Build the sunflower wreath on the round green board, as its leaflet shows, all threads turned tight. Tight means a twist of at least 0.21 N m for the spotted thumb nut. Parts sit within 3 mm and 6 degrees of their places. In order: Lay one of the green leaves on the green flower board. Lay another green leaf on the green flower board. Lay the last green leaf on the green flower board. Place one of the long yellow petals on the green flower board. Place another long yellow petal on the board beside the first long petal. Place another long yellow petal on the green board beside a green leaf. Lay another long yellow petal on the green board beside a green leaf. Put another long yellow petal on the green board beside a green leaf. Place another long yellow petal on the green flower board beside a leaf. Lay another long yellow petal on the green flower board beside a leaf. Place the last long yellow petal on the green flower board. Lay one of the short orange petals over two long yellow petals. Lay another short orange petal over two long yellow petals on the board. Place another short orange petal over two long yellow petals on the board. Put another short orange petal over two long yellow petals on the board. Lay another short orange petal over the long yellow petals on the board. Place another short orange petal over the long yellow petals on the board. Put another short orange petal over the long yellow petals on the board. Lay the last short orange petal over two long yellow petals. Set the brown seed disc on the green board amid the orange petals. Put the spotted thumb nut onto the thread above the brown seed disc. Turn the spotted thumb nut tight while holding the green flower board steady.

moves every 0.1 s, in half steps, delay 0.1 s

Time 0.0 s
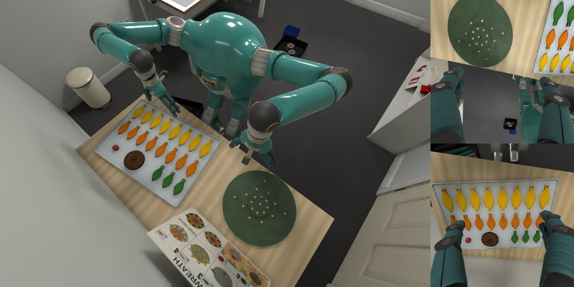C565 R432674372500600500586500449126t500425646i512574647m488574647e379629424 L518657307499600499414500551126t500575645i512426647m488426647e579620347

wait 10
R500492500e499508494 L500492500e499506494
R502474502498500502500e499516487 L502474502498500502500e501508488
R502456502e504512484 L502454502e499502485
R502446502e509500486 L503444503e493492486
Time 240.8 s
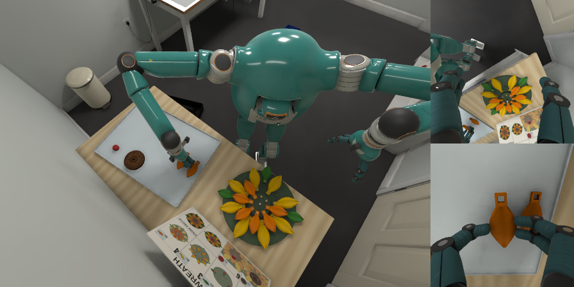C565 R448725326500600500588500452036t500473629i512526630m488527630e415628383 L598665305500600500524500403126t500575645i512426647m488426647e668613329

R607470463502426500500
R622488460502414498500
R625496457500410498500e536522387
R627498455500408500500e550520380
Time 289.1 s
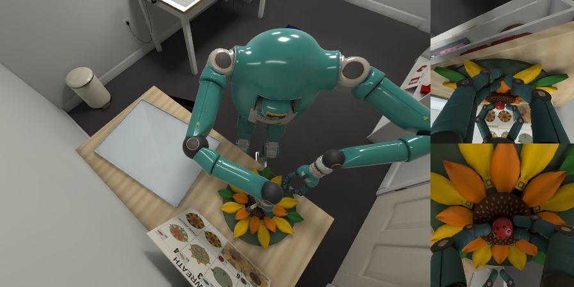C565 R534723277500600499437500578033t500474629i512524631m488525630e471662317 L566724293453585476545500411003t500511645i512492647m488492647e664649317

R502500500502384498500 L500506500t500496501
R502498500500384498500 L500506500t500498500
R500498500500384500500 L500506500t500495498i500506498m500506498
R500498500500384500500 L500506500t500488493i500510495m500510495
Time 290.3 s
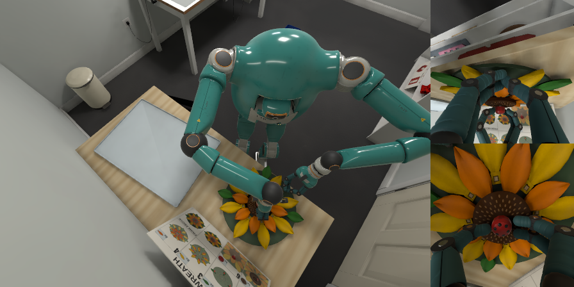C565 R534723277500600500509500400033t500474629i512524631m488525630e471655316 L566727293453585476545500411000t500506644i512499644m488498646e664652317

R500500498500392500500 L502512500
R500500498500432500500
hold
R500500500502496500500 Lt500499500
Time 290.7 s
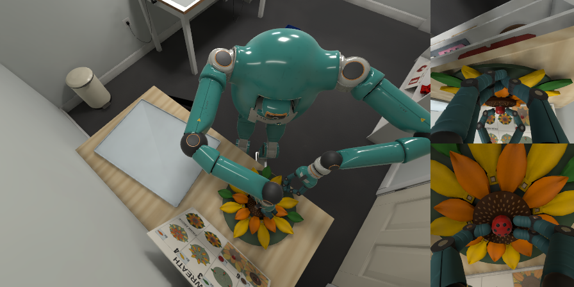C565 R534723277500600500566500425033t500474629i512524631m488525630e471654316 L566727293453585475545499411000t500506644i512499644m488498646e663652316

Lt500500499
R500498498500500500500 Lm500501500
Li500497502
Lt500499500
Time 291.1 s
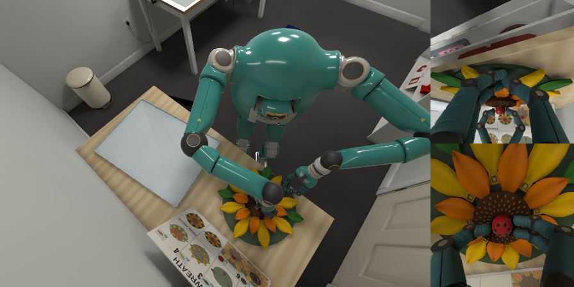C565 R534723277500600500566500425033t500474629i512524631m488525630e471654316 L566727293453585475545499411000t500507644i512500644m488498646e663652316

Rt500505500i500495500m500495500 Lt500499500
R500500500500502500500
R500500500500504500500t500502500i500495500m500495500
R500502498500506500500t500499500i500499500m500498500
R500502498500516500500t500504497i500496498m500497498
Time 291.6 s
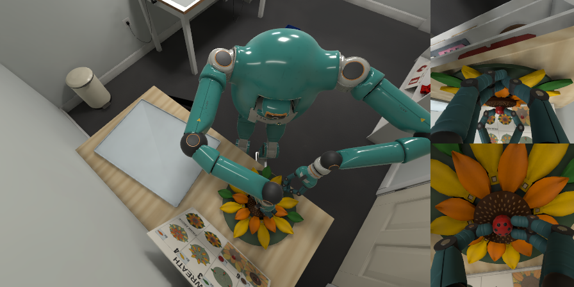C565 R534723277500600500565500424027t500477630i512521631m488520630e471654316 L566727293453585475545499411000t500507644i512500644m488498646e663652316

R500502498500536500500t500510495i500493496m500494497
R500500500500564500500t500513493i500490495m500491495
R500500500500592502500t500511495i500491496m500492497
R500500498500606502500t500512495i500489496m500491497 Lt500499500
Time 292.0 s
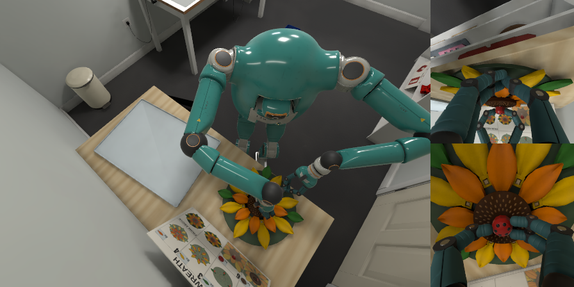C565 R534723277500600500542500409024t500478628i512520630m488519629e471655316 L566727293453585475545499411000t500507644i512500643m488498646e663652316

R500500498500610500500t500511495i500490496 Lt500499500
R500500500500612500500t500511495 Lt500499500
R500500500500614500500t500510495i500491496m500493496 Lt500500499
R500500498500612500500t500509496i500492496m500493497 Lt500500499
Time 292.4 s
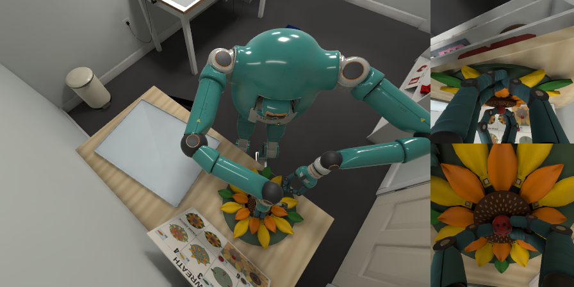C565 R534723277500600500464500407024t500478629i512519630m488518630e471656316 L566727293453585475545499411000t500507644i512500643m488498646e663652316

R500500498500612500500i500492497m500494497 Lt500501500
R500500498500612500500t500508497i500493497e500516502 Lt500500501
R500502498500612500500
R500502498500612500500 Lt500499500i500496503
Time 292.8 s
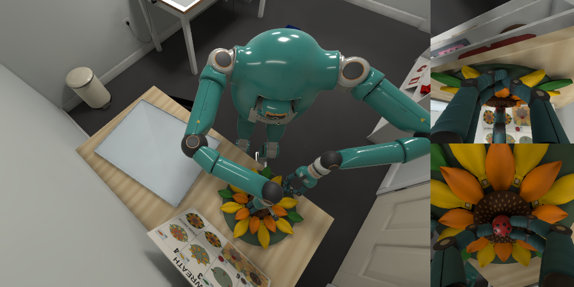C565 R535723277500600500407500463024t500478629i512519631m488518630e471658317 L566727293452584475545499411000t500508644i512500643m488498646e663652316

R500502498500612500500
R500502498500614500500t500507497
R500502498500612500500 Li500496502
R500502498500614500500m500495497
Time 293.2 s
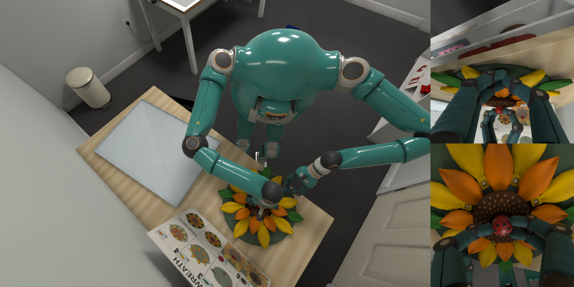C565 R535723277500600500410500543024t500478629i512519631m488518630e471661317 L566727293453585475545499411000t500508644i512500644m488498646e664652316

R500502498500612500500i500494497
R498502498500612500500
R498502498500614500500
R498502498500612502500
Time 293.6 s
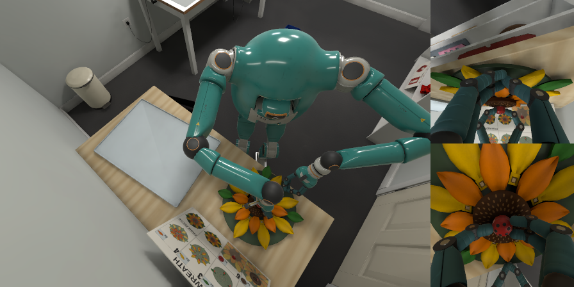C565 R535723277500600500470500596024t500478629i512519631m488518630e471663317 L566727293453584475545499411000t500507644i512499643m488498646e664652316

R498502498500612502500 L502510500
R498502498500612500500
R498502498500612500500
R498502500500614500500
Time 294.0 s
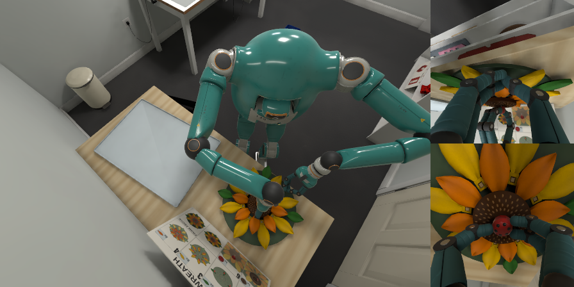C565 R535723277500600500550500587024t500478629i512520630m488519630e472666318 L566727293453585475545499411000t500507644i512499643m488498646e663652316

R498502500500612500500t500507497i500492496m500493497e505524507
R498502500500612500500
R498502500500612502500
R500502500500586502500
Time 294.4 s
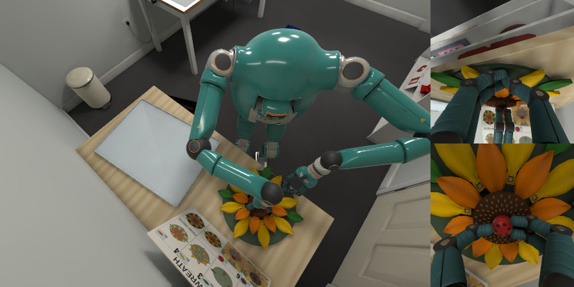C565 R535723277500600500598500521024t500478629i512520630m488519630e473670319 L566727293453585475545499411000t500507644i512499643m488498646e663652316

R500502500500544500500
hold
hold
R500502498t500506498i500494498m500495498
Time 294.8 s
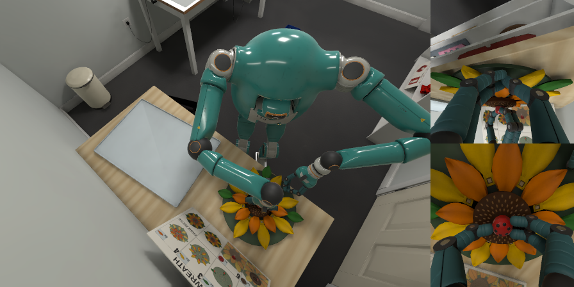C565 R535723277500600500598500482024t500478629i512519630m488519630e473672320 L566727293453585475545499411000t500507644i512499643m488498646e663652316

R500502498500496500500t500502499i500498499m500498499
R500502498500492500500t500499500i500501500m500501500
R500502498500480500500t500498500i500502500m500502500
R500500498500444500500t500497500i500503500m500504500
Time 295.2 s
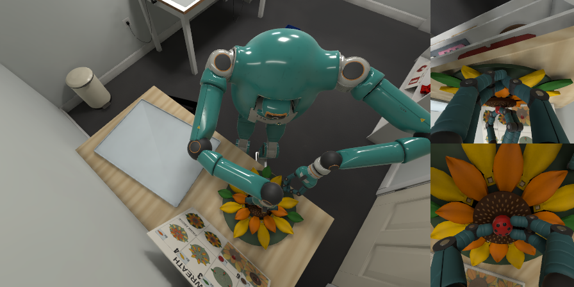C565 R535723277500600500599500485025t500477629i512520630m488519630e473672320 L566727293453585475545499411000t500507644i512499643m488498646e663652316

R502500498500406500500t500497500i500503500
R502500498500388500500
R502500500500386500500t500499500i500502500m500502500
R500500500500384500500
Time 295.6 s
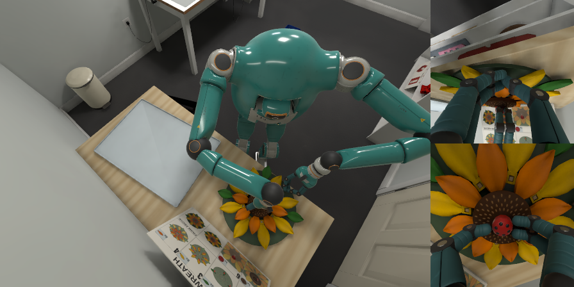C565 R535723276500600500591500542032t500474629i512523630m488522630e473669319 L566727293453585475545499411000t500507644i512499643m488498646e663652316

R500500500500384500500 Li500497503
R500500500502384498500m500501501
R500500500502384500500
R500500498500384500500
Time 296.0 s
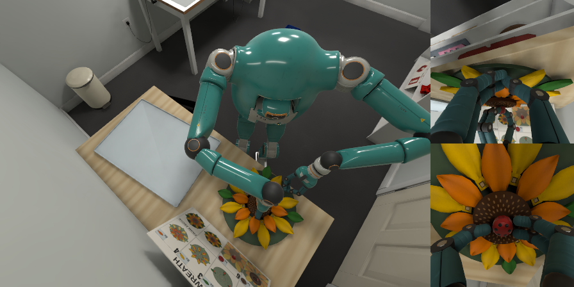C565 R535723277500600500528500596033t500474629i512525631m488524630e472665318 L566727293453585475545499411000t500507644i512500643m488498646e663652316

R500500500500384498500
R500500500500386498500
R498502500500386500500
R500500500500384500500
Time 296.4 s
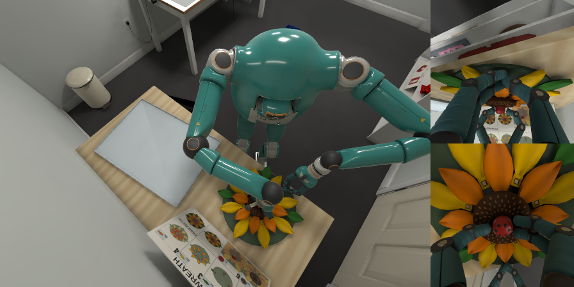C565 R535723277500600500447500585034t500474629i512525631m488524631e471662317 L566727293453585475545499411000t500508644i512500644m488498646e663652316

R500500500500384500500
R500500498500384500500
R498502500502384500500
R498500498500386500500
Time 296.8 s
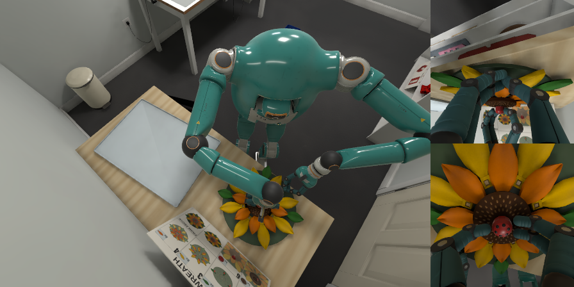C565 R535723277500600500401500515034t500474629i512525631m488524631e471659317 L566727293453585475545499411000t500508644i512500644m488498646e663652316

R498500498500386498500
R500500498500384498500 Li500496502
R500500498500384500500
R500502498500386500500
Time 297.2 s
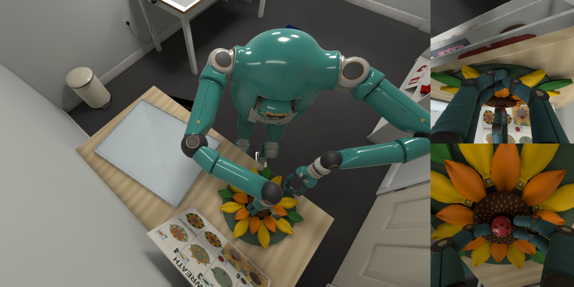C565 R535723277501600500424500435034t500474629i512525631m488524631e471657316 L566727293453585475545499411000t500508644i512500644m488498646e663652316

R498500500500384500500
R498500498500384500500
R500500498500384500500
R502502498502384500500
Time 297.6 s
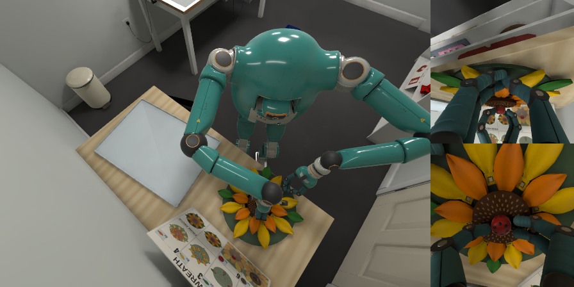C565 R534723277500600500498500400034t500474629i512525631m488524631e471655316 L566727293453585475545499411000t500508644i512499643m488498646e663652316

R500500498502392500500
R500500498500432500500
R500500500500474500500
R500502500
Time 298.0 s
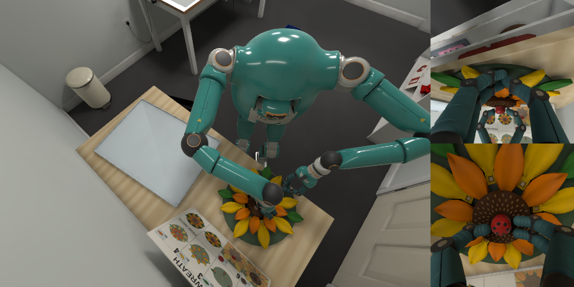C565 R534723276500600500564500423034t500474629i512525631m488524631e471654316 L566727293453585475545499411000t500508644i512499643m488498646e663652316

hold
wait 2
Rt500506501i500495500m500495500
R500500500500502500500
R500500500500504500500t500502500i500495500m500495500
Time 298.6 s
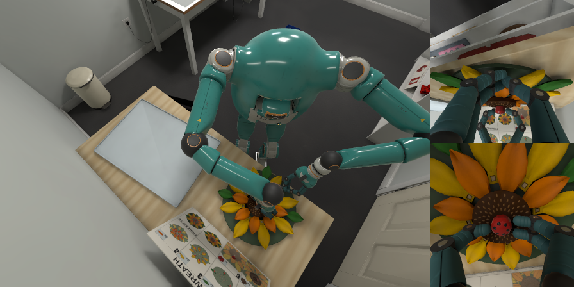C565 R534723276500600500565500424032t500475629i512524631m488523631e471654316 L566727293453585475545499411000t500508644i512499643m488498646e663652316

R500500498500510500500t500499500i500500499m500499500
R500502498500528500500t500504497i500496498m500497498
R500502498500550500500t500509495i500493497m500494497
R502500500500578500500t500507496i500495498m500496497
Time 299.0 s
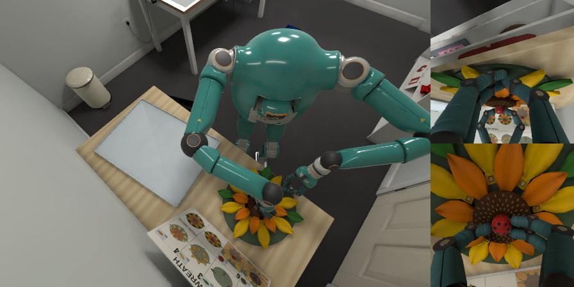C565 R534723277500600500557500418026t500477630i512520630m488519630e471654316 L566727293453585475545499411000t500508644i512499643m488498646e663652316

R502500498500600500500t500506497
R502500498500608500500t500507497i500495498m500496498
R502500498498612500500t500508497i500494498
R502500498498612500500t500509496m500495498
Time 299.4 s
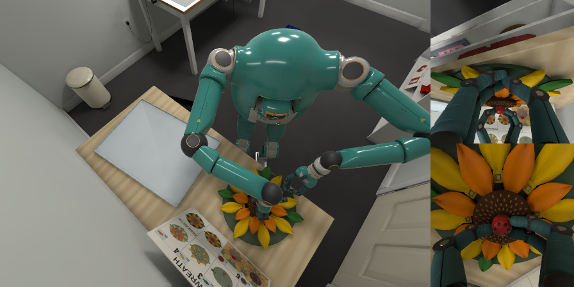C565 R534723277500600501494501400024t500478629i512520630m488518629e471656316 L566727293453585475545499411000t500508644i512499643m488498646e663652316

R502500498500612500500i500493498
R503500497500612500500t500511496i500491497m500492498
R503500497500614502500
R503500497500612500500t500510496i500492497m500493497
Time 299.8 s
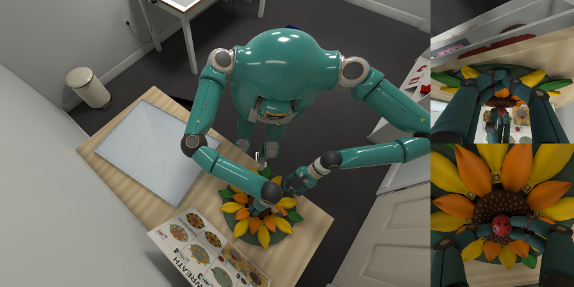C565 R534723277500600500423500437024t500478629i512519630m488518630e470657316 L566727293453585475545499411000t500508644i512499643m488498646e663652316

R501502496500612500500t500509496
R501502494500612500500i500493497m500494497
R501502494500612500500t500508496e503518503
R499502494500612500500t500507497
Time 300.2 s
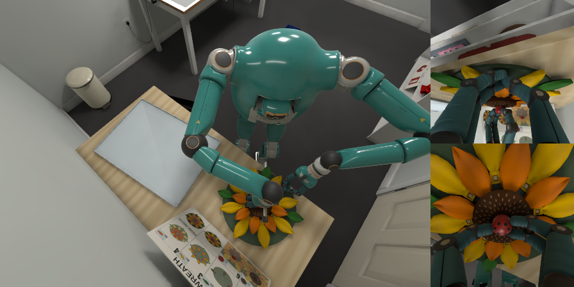C565 R535723277500600500401500514024t500478629i512520631m488518630e471659317 L566727293453585475545499411000t500508644i512499643m488498646e663652316

R499502494500612500500
R499502494500612502500
R499502496500614502500
R497502495500612500500
